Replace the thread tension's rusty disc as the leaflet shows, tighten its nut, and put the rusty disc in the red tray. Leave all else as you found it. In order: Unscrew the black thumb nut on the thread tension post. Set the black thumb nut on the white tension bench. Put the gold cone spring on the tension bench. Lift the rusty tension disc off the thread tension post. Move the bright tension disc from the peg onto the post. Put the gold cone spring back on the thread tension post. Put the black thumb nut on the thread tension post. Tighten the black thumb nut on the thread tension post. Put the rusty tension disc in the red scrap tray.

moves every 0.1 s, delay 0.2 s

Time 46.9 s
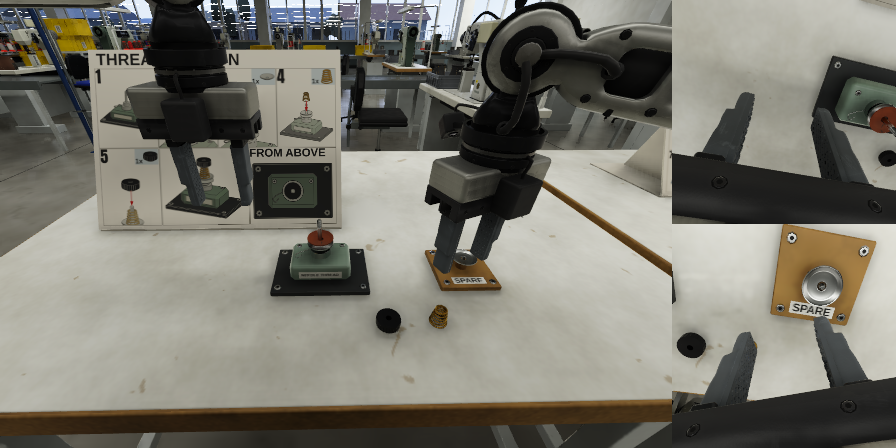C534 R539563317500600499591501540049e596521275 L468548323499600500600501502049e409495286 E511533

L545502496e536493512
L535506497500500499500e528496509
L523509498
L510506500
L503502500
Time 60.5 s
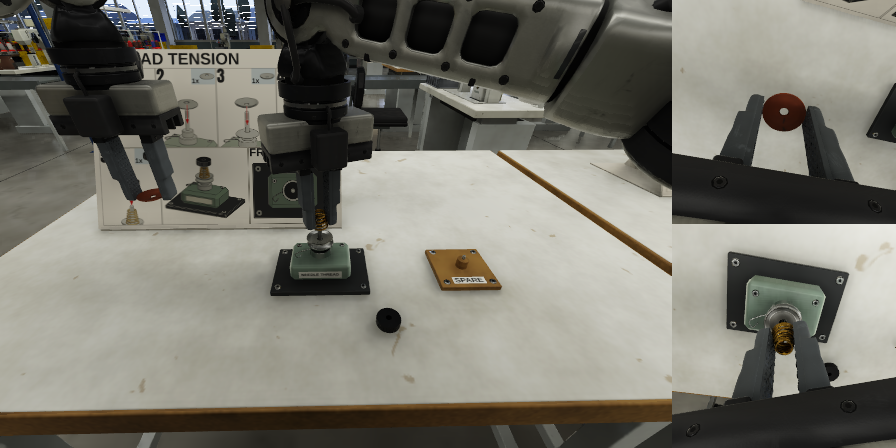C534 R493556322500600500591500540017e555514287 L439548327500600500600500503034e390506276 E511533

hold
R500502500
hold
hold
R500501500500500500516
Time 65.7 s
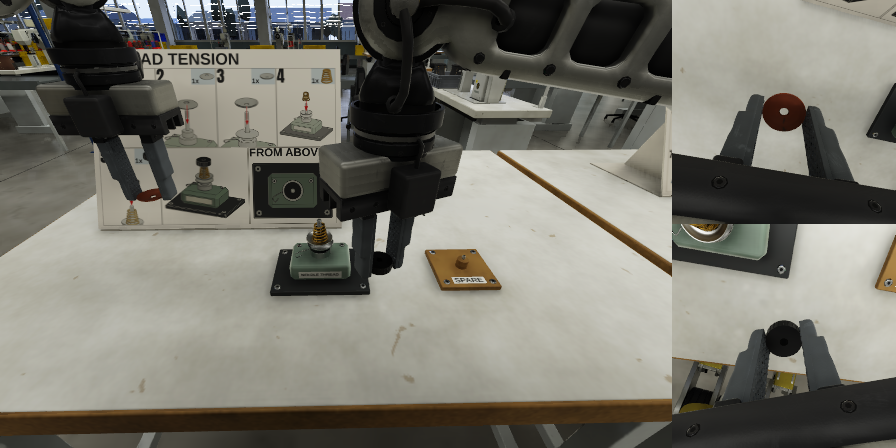C534 R507553306500600500592500540027e572511284 L439548327500600500600500503034e390506276 E511533

R473496530
R479501523
R487505515
R494504507
R498502502
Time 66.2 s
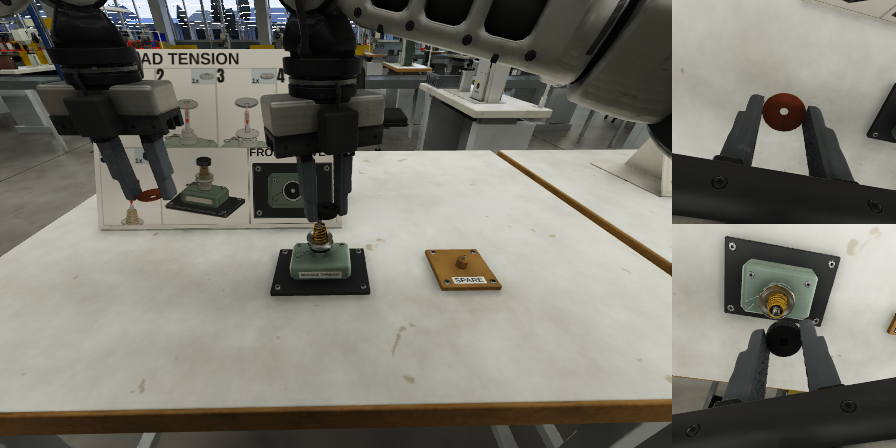C534 R494549320500600499592500540027e555511286 L439548327500600500600500503034e390506276 E511533

hold
hold
R501503500
R501505500
R501506500
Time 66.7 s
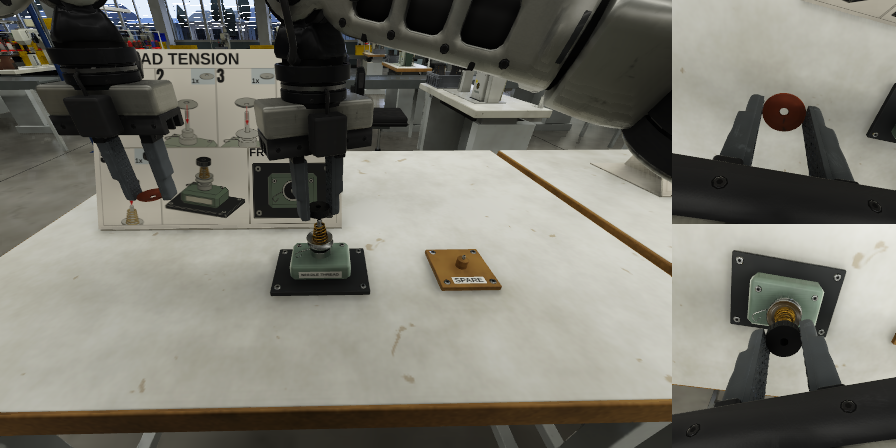C534 R493551321500600500591500540027e554512286 L439548327500600500600500503034e390506276 E511533

R500506500
R500504500
hold
hold
R501501500500522500500e500494498
R501501500500544500500
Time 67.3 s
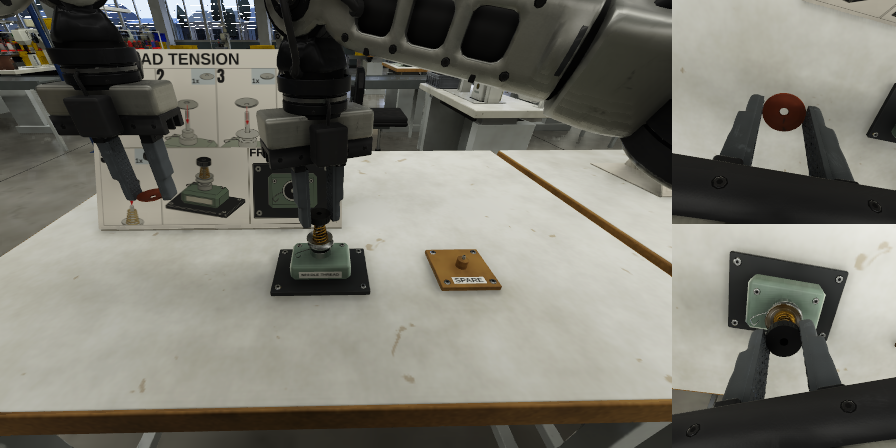C534 R493553321500600500592500540027e554513287 L439548327500600500600500503034e390506276 E511533

R501501500500551500500
R501501500500552500500
R501501500500552500500
R501501500500552500500
R501501500500552500500e499491496
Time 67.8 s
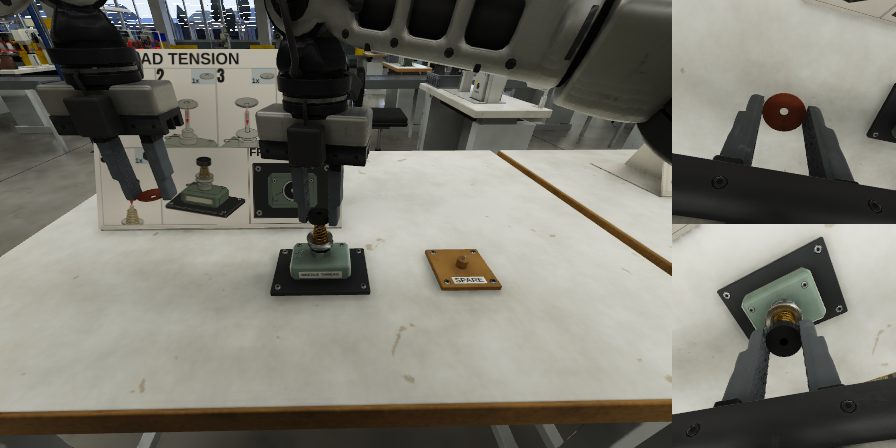C534 R493553321500600500592500461027e554509285 L439548327500600500600500503034e390506276 E511533

R501501500500552500500
R501501500500552500500
R501501500500552500500
R501501500500552500500
R501501500500552500500e497489494
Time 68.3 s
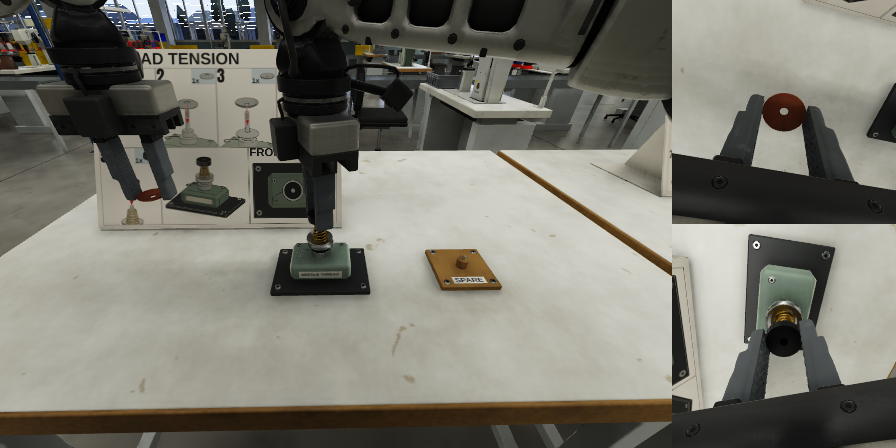C534 R493553321500600500519500402027e554505283 L439548327500600500600500503034e390506276 E511533

R501501500500552500500
R501501500500552500500
R501501500500552500500
R501501500499552500500
R501501500499552500500
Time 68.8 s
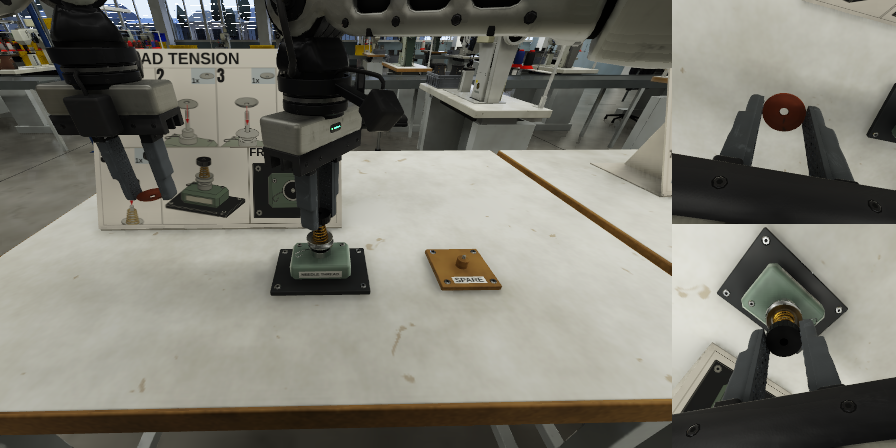C534 R493553322500600500429500429027e552500280 L439548327500600500600500503034e390506276 E511533

R501501500500552500500e493488492 L500500500
R501501500500552500500
R501501500499552500500
R501501500499552500500
R501501500500551500500
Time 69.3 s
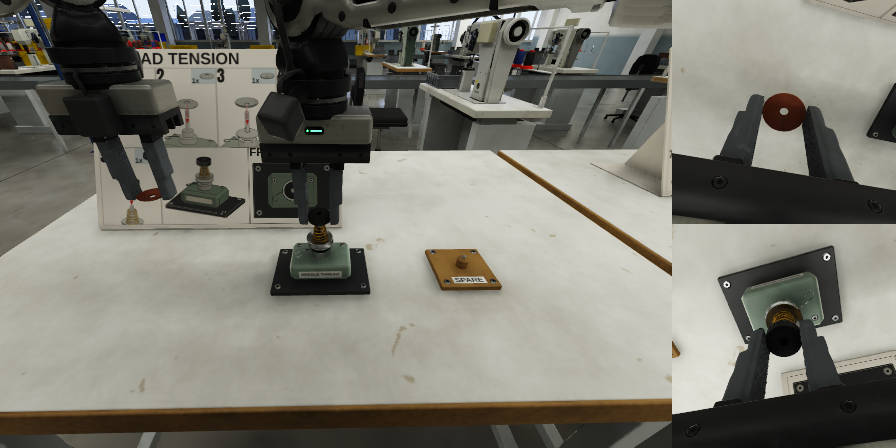C534 R493553322500600500401500510027e550495277 L439548327500600500600500503034e390506276 E511533

R501501500500551499500
R501501500500552499500
R501501500500552500500
R501501500500551500500e494495495
R501501500500551499500
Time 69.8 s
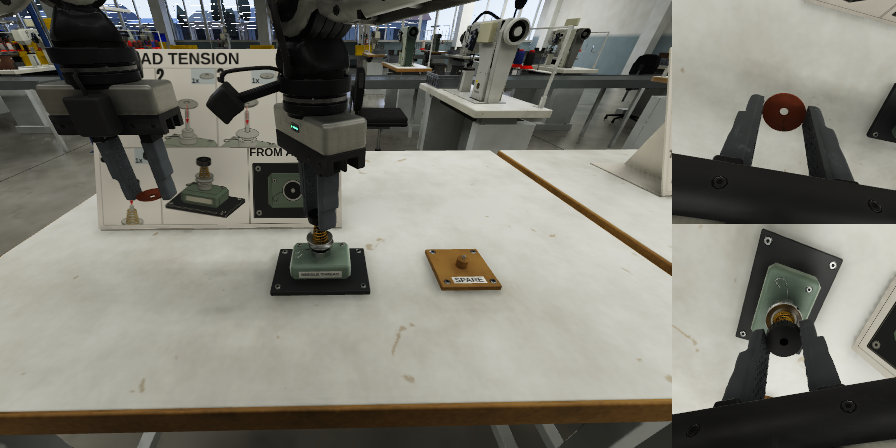C534 R493553322500600500463500593027e545490272 L439548327500600500600500503034e390506276 E511533

R501501500500548500500
R501501500500530500500
hold
hold
hold
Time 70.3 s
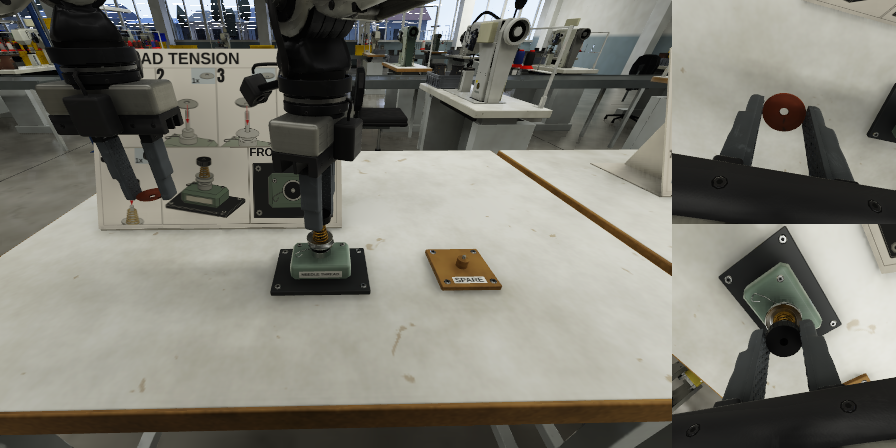C534 R493553321499600500536500593027e542488269 L439548327500600500600500503034e390506276 E511533

R500500500500497499528
R500500500500490499500
R500500500500472500500
R500500500500454500500
R500500500500447500500
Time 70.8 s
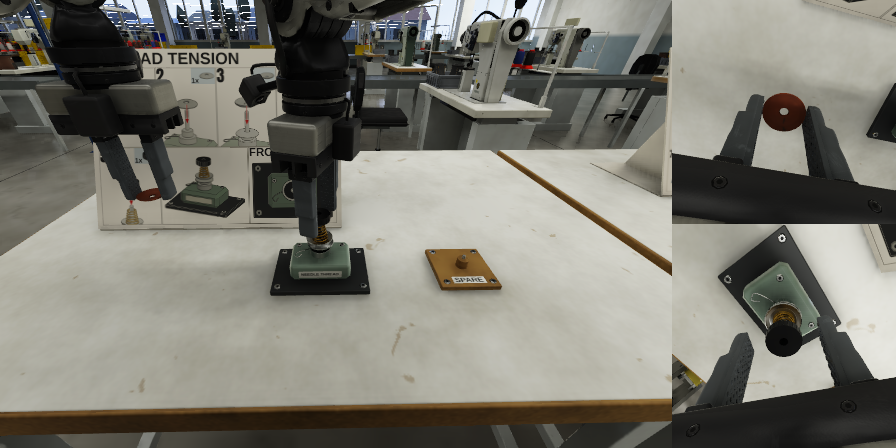C534 R493553322500600500525499597055e543489270 L439547327500600500600500503034e390506276 E511533

R500500500500446500500
R500500500500445500500
R500500500500445500500
R500500500500446500500
R500500500500446500500e505508506
